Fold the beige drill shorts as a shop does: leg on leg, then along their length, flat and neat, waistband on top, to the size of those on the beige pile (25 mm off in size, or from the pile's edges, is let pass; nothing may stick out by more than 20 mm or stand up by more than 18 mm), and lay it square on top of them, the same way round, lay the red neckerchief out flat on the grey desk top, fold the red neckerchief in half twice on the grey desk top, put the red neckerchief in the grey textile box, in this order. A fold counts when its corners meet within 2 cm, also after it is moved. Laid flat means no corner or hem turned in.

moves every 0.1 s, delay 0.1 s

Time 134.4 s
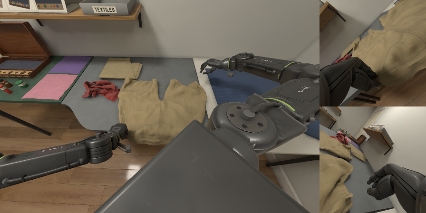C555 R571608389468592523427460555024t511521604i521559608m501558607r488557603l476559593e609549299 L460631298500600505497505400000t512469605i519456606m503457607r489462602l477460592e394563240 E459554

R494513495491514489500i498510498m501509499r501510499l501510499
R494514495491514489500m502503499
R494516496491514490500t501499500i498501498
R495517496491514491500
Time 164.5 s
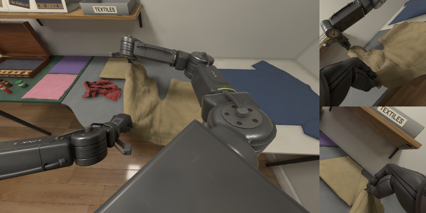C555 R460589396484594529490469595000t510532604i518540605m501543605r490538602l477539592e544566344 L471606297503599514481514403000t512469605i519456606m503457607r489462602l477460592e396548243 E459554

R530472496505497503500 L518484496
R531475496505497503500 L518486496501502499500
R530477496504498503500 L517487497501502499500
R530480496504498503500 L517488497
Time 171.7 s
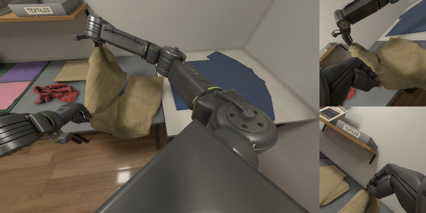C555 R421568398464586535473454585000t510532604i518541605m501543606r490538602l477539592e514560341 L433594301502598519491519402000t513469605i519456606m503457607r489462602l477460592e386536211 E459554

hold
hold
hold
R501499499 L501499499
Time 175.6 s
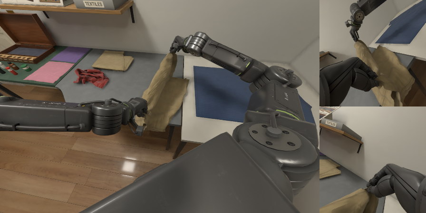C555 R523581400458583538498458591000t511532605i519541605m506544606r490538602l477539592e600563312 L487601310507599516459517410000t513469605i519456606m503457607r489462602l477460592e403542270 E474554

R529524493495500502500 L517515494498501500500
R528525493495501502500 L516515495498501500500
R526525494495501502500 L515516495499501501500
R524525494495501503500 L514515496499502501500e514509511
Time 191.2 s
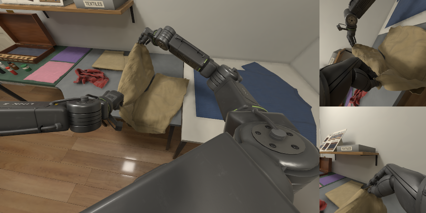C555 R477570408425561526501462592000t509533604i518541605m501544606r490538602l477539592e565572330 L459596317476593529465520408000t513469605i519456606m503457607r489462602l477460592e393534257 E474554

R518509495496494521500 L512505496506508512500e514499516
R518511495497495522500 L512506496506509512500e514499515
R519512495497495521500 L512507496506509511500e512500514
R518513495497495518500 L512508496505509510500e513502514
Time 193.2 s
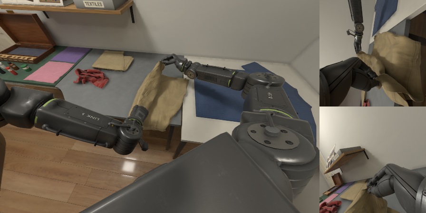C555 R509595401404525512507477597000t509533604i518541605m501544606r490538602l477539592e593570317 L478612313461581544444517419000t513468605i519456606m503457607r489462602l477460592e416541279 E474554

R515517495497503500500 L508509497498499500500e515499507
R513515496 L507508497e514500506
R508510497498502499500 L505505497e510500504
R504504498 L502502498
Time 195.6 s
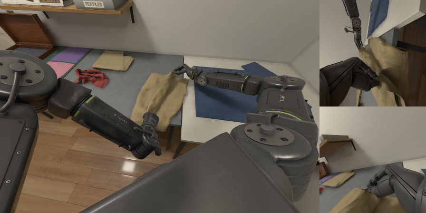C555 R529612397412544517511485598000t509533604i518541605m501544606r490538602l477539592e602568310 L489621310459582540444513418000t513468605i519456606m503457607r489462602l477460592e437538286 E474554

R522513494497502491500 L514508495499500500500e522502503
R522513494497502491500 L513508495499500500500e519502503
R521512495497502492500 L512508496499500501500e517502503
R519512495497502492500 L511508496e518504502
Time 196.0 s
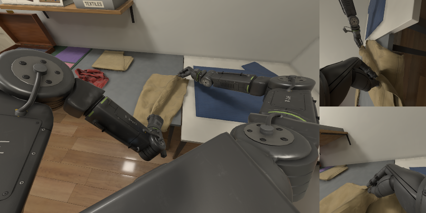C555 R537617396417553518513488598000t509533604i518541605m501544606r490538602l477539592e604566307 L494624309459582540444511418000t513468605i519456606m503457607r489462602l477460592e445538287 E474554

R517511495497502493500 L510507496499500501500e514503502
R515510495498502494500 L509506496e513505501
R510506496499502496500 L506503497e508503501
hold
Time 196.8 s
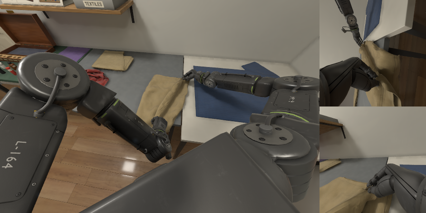C555 R544622394423561518514490598000t509533604i518541605m501544606r490538602l477539592e606565305 L498627308458582539444510418000t513468605i519456606m503457607r489462602l477460592e451540288 E474554

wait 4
R503500498 L504501498499501499500
R508501497 L508502497498502497500e496509501
R511501496 L511503496498502497500e494513502
R512501495 L511503496498502496500e492514502
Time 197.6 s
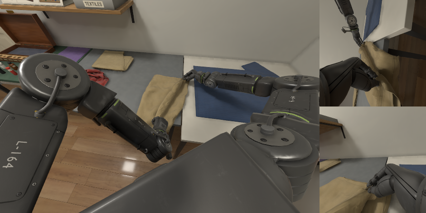C555 R545622394423561518514490598000t509533604i518541605m501544606r490538602l477539592e607564305 L499627307459583538443510418000t513468605i519456606m503457607r489462602l477460592e451540288 E474554

R511502495 L511503496498503496500e494514501
R511502496 L511503496498503496500e493513501
R511502496499501499500 L511503496498503496500e493514501
R511501497 L511503497498502497500e493514501
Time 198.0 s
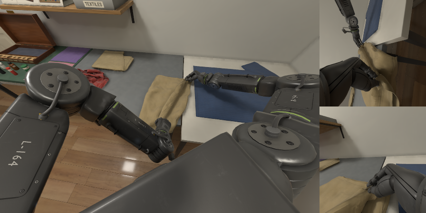C555 R549623393423561518514490598000t509533604i518541605m501544606r490538602l477539592e607562305 L504629306464586537441510420000t513468605i519456606m503457607r489462602l477460592e449545289 E474554

L507502497498501498500
R503500498500500500500
hold
R500499498 L500499499
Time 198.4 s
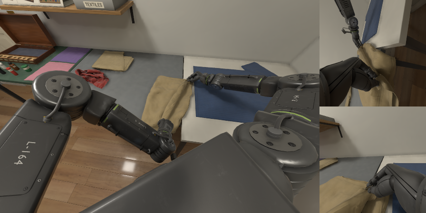C555 R552624393424562518515491598000t509533604i518541605m501544606r490538602l477539592e608561304 L506630306467587536440510420000t513468605i519456606m503457607r489462602l477460592e447550289 E474554

hold
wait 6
Rt508532483i497483491m503490494r499502501l500502500
Rt505514494i499498498m502501498r499512502l498511502
Rt503490500i500517501m501514499r498524501l498520502
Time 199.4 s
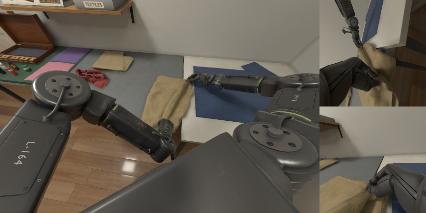C555 R553624393423562518515491598000t509533604i518541605m502544606r489538602l477540592e608561304 L507630306467588535440510421000t513468605i519456606m503457607r489462602l477460592e447550289 E474554

Rt503477501i500522501m501521499r499524499l500524500
Rt504474501i499519500m501518499r501516499l502517498
Rt501485500i499513499r502508499
Rt500496499i500506499m500503500l501505499
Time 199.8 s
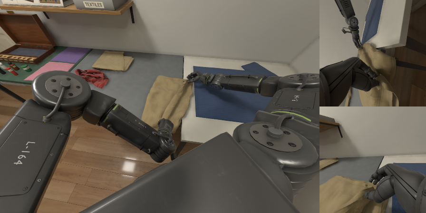C555 R553624393424562518515491598038t513513605i518563606m503565605r489565603l476565592e608561304 L507630306467588535440510421000t513468605i519456606m503457607r489462602l477460592e447550289 E474554

Ri500502500
Rt500501500
hold
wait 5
Re500506499
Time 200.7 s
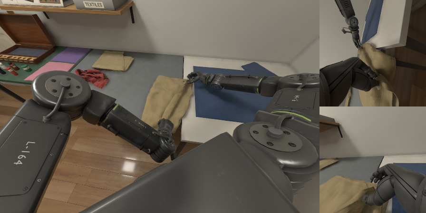C555 R553624393424562518515491598042t513512604i518566606m503567605r490567602l477569592e608561304 L507630306467588535440510421000t513468605i519456606m503457607r489462602l477460592e447550289 E474554

hold
R499499498501500500500e501510497
Re501510497
Re502511494
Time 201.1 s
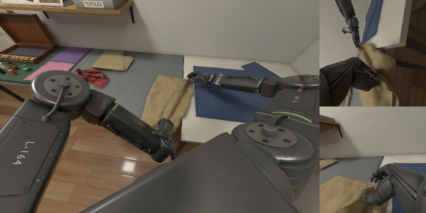C555 R552624393423562518515490598042t513512604i517566606m503567605r490567602l477569592e609563303 L507630306467588535440510421000t513468605i519456606m503457607r489462602l477460592e447549289 E474554

R500499499
Re500507498
Re500509497
hold
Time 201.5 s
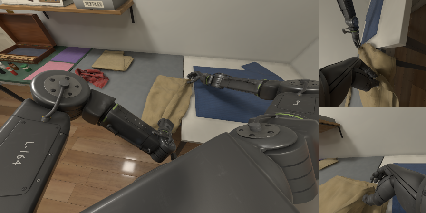C555 R552624393423562518515490598042t513512604i517566606m503567605r490567602l477569592e609565302 L507630306467588535440510421000t513468605i519456606m503457607r489462602l477460592e447549289 E474554

Re501509495
hold
Re500509497
hold
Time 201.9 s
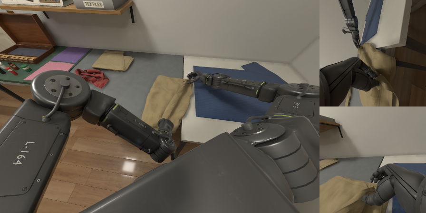C555 R552624393423562518515490598042t513512604i517566606m503567605r490567602l477569592e609568300 L507630306467588535440510421000t513468605i519456606m503457607r489462602l477460592e447549289 E474554

Re500510496
R502496498
R510490498500498498500
R517482498500496496500
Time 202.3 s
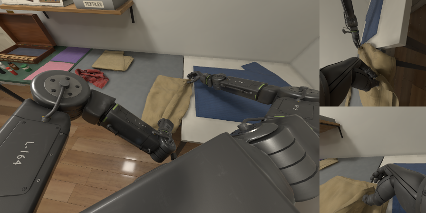C555 R553623393423562518515490598042t513512604i517566606m503567605r490567602l477569592e610569299 L507630306467588535440510421000t513468605i519456606m503457607r489462602l477460592e447549289 E474554

R520478497500494494500
R519476496500493493500
R515475495500493491500
R513477493500494490500
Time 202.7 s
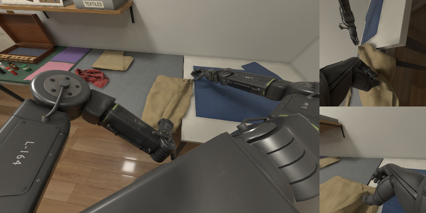C555 R560616392427567512507489599042t513512604i517566606m503567605r490567602l477569592e612561298 L507630306467588535440510421000t513468605i519456606m503457607r489462602l477460592e447549289 E474554

R511482492500496491500
R506487493500497493500
R499490494500497494500
R496491495500497495500
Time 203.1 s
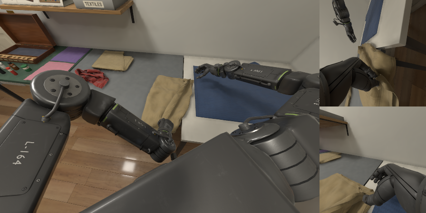C555 R563611390434575509501489599042t513512604i517566606m503567605r490567602l477569592e614554297 L506630306467588535440510421000t513468605i519456606m503457607r489462602l477460592e447549289 E474554

R498491495500497494500
R501488493500497490500
R502484489501496485500
R502482486501496481500
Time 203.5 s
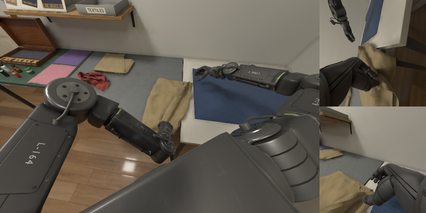C555 R563616388439579507497489599042t513512604i517566606m503567605r490567602l477569592e613556297 L506637306467587535440510420000t513468605i519456606m503457607r489462602l477460592e448555289 E474554

R500482484501496479500
R499484484500498478500e462421512 Le492512500
R491486485499497477500e452423515
R478490487499495481500e451446514 Le493509502
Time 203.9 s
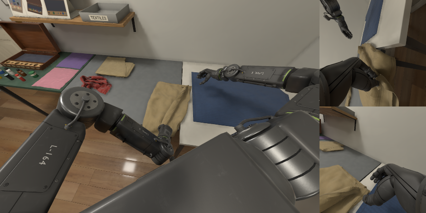C555 R569615384457590508491487599042t513512604i517566606m503567605r490567602l477569592e609536299 L506644306467587535440510420000t513468605i519456606m503457607r489462602l477460592e446563289 E474554

Re466478502
Re485500493
Re493506493 Le502498500
hold
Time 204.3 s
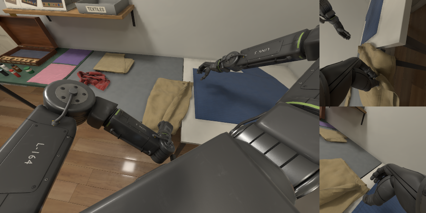C555 R565605381469595506485489598042t513512604i517566606m503567605r490567602l477569592e603520301 L507634306467588535440510421000t513468605i519456606m503457607r489462602l477460592e447555289 E474554

hold
hold
hold
hold
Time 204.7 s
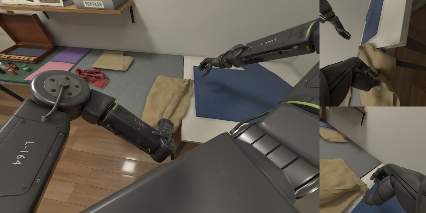C555 R564600381469595506485489598042t513512604i517566606m503567605r490567602l477569592e601517299 L507630306467588536440510421000t513468605i519456606m503457607r489462602l477460592e447549289 E474554

hold
hold
R500500499
hold
hold
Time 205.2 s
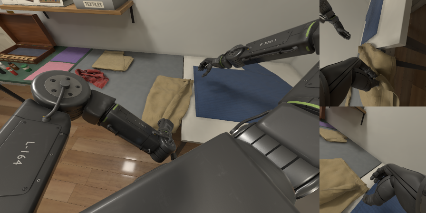C555 R564601381469595505485490598042t513512604i517566606m503567605r490567602l477569592e601517299 L507630306467588535440510421000t513468605i519456606m503457607r489462602l477460592e447550289 E474554

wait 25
Lt504465481i496523489m501512493r500499501l499500500
Lt502478489i498511495m500503496r499492502l497493501
Lt500502499i499492500m500484501r499481502l497481501
Lt499519500i500479499m500479499r499473501l500476500
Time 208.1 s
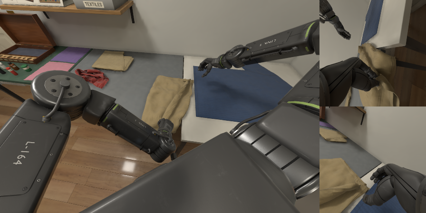C555 R564601381469595505485490598042t513512604i517566606m503567605r490567602l477569592e601517300 L507630306467588535440510421000t513467604i519454607m503455606r489457603l475456593e447550289 E474554

Lt500523501i499480499m501483499r501483499
Lt500519500i499484498m500489498r502493498l501491499
Lt500507499i499494499r501496498l502494499
Lt500501500i500499500
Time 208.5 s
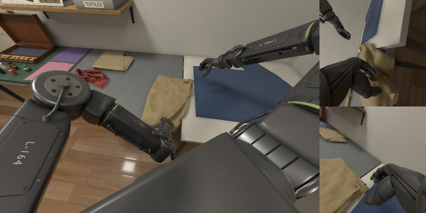C555 R564601381469595505485490598042t513512604i517566606m503567605r490567602l477569592e601517300 L507630306467588535440510421042t512488605i517433605m503435605r489437602l476434592e447550289 E474554

Lr500497500
hold
hold
hold
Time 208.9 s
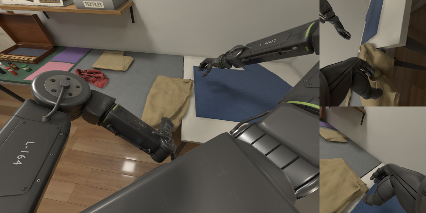C555 R564601381469595505485490598042t513512604i517566606m503567605r490567602l477569592e601517300 L507630306467588535440510421043t512488605i518433605m503433605r489433602l477431592e447550289 E474554

hold
hold
hold
hold
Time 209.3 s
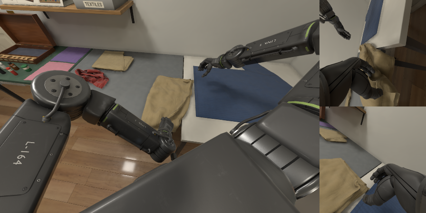C555 R564601381469595505485490598042t513512604i517566606m503567605r490567602l477569592e601517300 L507630306467588535440510421043t512488605i518433605m503433605r489433602l477431592e447550289 E474554

hold
hold
hold
hold
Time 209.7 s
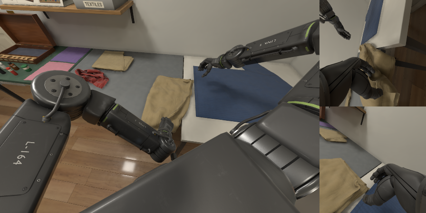C555 R564601381469595505485490598042t513512604i517566606m503567605r490567602l477569592e601517300 L507630306467588535440510421043t512488605i518433605m503433605r489433602l477431592e447550289 E474554

hold
L499490498497501496500e485502498
L499479498494502492500e467500496
L497472498492502490500e459503493
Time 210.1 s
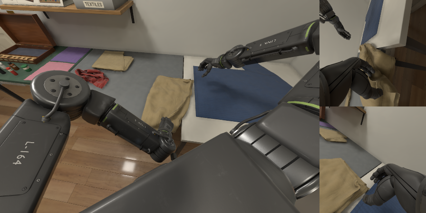C555 R564601381469595505485490598042t513512604i517566606m503567605r490567602l477569592e601517300 L507629305468588535440510421043t512488605i518433605m503433605r489433602l477431592e446550289 E474554

L497470498492501489500e458505492
L496474499494501489500
L495478500496500489500
L492482500497500490500
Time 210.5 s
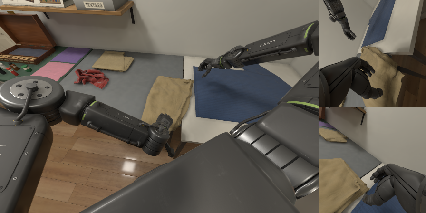C555 R565602381469595505485490598042t513512604i517566606m503567605r490567602l477569592e602518300 L506621305480594526440510421043t512488605i518433605m503433605r489433602l477431592e432552286 E474554

L488483500498499490500
L483484500498499491500
L477485501498498491500
L472486502498498491500
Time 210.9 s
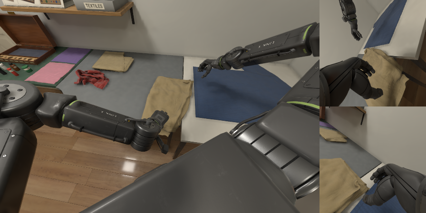C555 R565603381469595505485490598042t513512604i517566606m503567605r490567602l477569592e602518300 L503615305492597523442514420043t512488605i518433605m503433605r489433602l477431592e421551282 E474554

L467487503498497491500
L463489503498496492500
L460490503498496493500e460493467
L458492504499496494500e463492465
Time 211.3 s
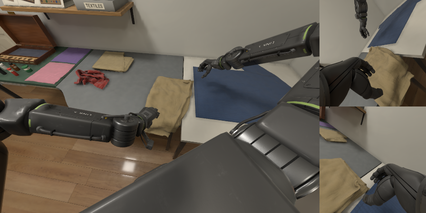C555 R565603381469595505485490598042t513512604i517566606m503567605r490567602l477569592e602518300 L493611306502598520446518418043t512488605i518433605m503433605r489433602l477431592e406550274 E474554

L456493504499496495500
L455494504499495496500
L455496504499495497500
L456497505499495498500
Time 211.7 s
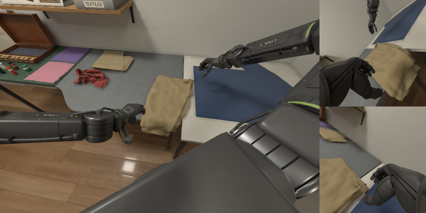C555 R565601381469595505485489598042t513512604i517566606m503567605r490567602l477569592e602517299 L478606308507598519452520415043t512488605i518433605m503433605r489433602l477431592e393545261 E474554

L460498505499495498500
L472499503
hold
hold
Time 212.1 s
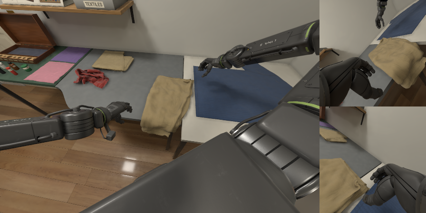C555 R565601381469595505485489598042t513512604i517566606m503567605r490567602l477569592e602517300 L464606310509598518457521412043t512488605i518433605m503433605r489433602l477431592e385545248 E474554

hold
hold
L500499499
hold
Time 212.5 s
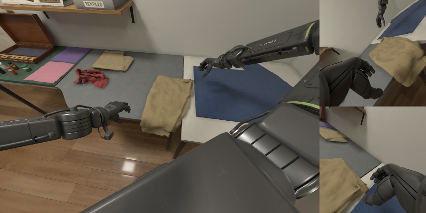C555 R565601381469595505485490598042t513512604i517566606m503567605r490567602l477569592e602517300 L463606310509598518458520412043t512488605i518433605m503433605r489433602l477431592e385544248 E474554

hold
Ri500501500
Rt500496501i500505501m500494498r500498499
Rt500489501i498512501m501482488r500485493l501493500
Rt500482500i496517499m501473472r501472479l504475492
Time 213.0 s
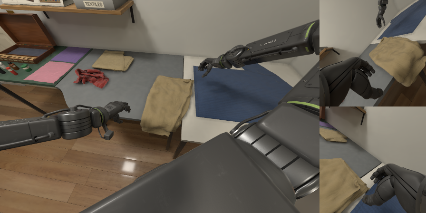C555 R565601381469595505485490598044t513510605i517570606m503562604r490565601l477569592e602517300 L463606310509598518458520412043t512488605i518433605m503433605r489433602l477431592e385544248 E474554

Rt500482498i496516497m501479466r502472464l506464471
Rm501489475r502483466l503474461
Rr501495479
Rm501498494l500500488
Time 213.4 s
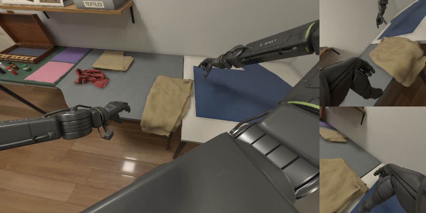C555 R565601381469595505485490598059t513491604i513588604m505537568r492533563l482531558e602517300 L463606310509598518458520412043t512488605i518433605m503433605r489433602l477431592e385544248 E474554

Rm500500496r500500495l501501496
Rm500501497
Rr500500498
hold
hold
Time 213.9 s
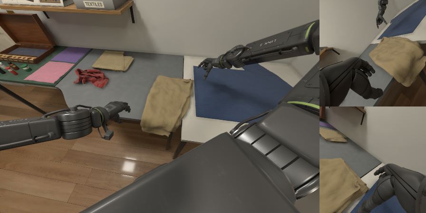C555 R565601381469595505485490598060t513489603i513588604m505537563r492533556l482532551e602517300 L463606310509598518458520412043t512488605i518433605m503433605r489433602l477431592e385544248 E474554

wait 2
R499499500499501498500t500501500i500497501 L511499500t500498500i500501500m500501500r500501500l500501500e509497513
R497500501498503496500t500506501i500488501 L524499502499501501500m500500501r500504500l500504500e515497525
R496501502497504495500t500512501i500483501 L535499504498501501500t501490499i500505500m500502500e521498534
R494503503497505494500t500515501i500486501 L539500505498502501500t500498500i500502500r500502500l500501500e526500537
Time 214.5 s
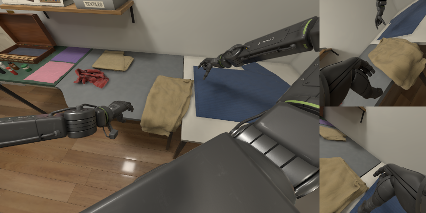C555 R565601382472596505487491599052t513493604i513580605m505537563r492533556l482532551e600516301 L468606311508598518457519412040t513487605i518434605m503433605r489435602l477434592e387544252 E474554

R493504503497505494500t500513500i500487500 L542500505498502501500t500493499i500504500m500503500r500501500l500501500e530499538
R493505503497506493500t500512500i500495500 L544499505498502501500t500502500i500501500m500503500e534499538
R492506503497506493500t500506500i500495500 L545499505497501501500t500502500m500502500e538499537
R492508504497507493500t500504500 L546499506497501501500e541499535
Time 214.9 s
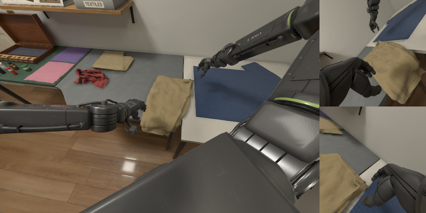C555 R563603383480598502493496600029t513510605i513566605m505537563r492533556l482532551e589510306 L483606313507599514455516412032t513482604i518438605m503437605r490437602l477435592e398543265 E474554

R492509505498507493500t500503500 L546499507497502501500e543499532
R491509505498507494500t500503500e464497518 L546499508497502501500e543498528
R491510505499507494500t500505499i500493499m500500499r500501499l500500499e467501516 L545500508497502502500
R491511505499508494500t500501500i499500500e471504515 L544502508497502502500
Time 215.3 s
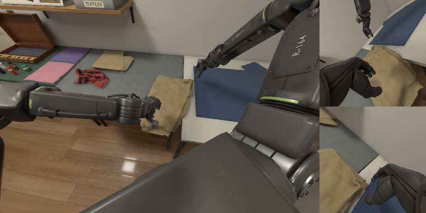C555 R560607385487599501502500600024t513514605i513564606m505537563r492533556l482533551e576507313 L499606316505599510453511412034t513484604i518437605m503437605r490437602l477435592e413542277 E474554

R492513505499508494500t500501500e478508514 L542508508497502502500e540510520
R492514505499508494500m500500501e485511514 L539513508496501501500e536526517
R492515504499507495500i500501500e489513513 L536519508496501501500e532540514
R492516504499507495500e490515513 L534522508497501502500e530547510
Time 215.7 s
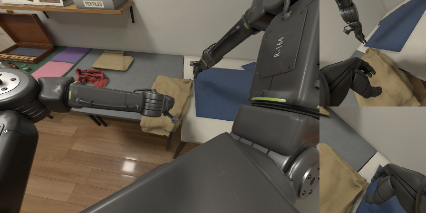C555 R557612388495600500512500599022t513515604i512564606m505537563r492534555l482533550e567510319 L516610319502600504451505413034t513484604i518437605m503437605r490437602l477435592e430549286 E474554

R493515504500506496500e491515512 L530523508497501502500e529549506
R494514504500506497500e493515511 L526522507497501502500e526546502
R495509502500504498500 L517515505e518532500
hold
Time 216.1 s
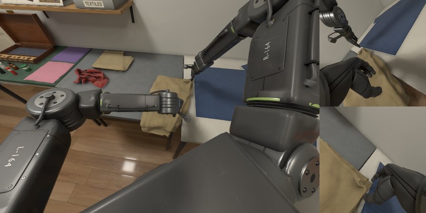C555 R555617389499600500519501598022t513515604i513564605m505537563r492534555l482533550e565513321 L525617322500600500450500413034t513484604i518437605m503437605r490437602l477435592e438561287 E474554

hold
hold
hold
R500506499e510509503 L500509499e500514498
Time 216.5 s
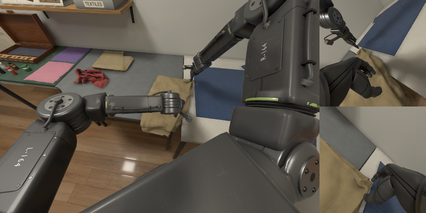C555 R555618389500600499520500598022t513515604i513564605m505537563r492534555l482533550e564515322 L526618322500600500450500414034t513484604i518437605m503437605r490437602l477435592e440565287 E474554

R500513498501500500500e518517504 L500518499e500526495
R500519498e523523505 L500525498500501500500e501535492
R500518498e522524504 L500525499e501534490
R500512498 L499517498
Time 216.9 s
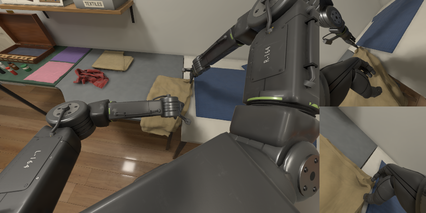C555 R555624389500600500520500598022t513515604i513564605m505537563r492534555l482533550e571521324 L526625322500600500449500414034t513484604i518437605m503437605r490437602l477435592e440575284 E474554

L499508498
hold
hold
hold
R500501499 L500501499
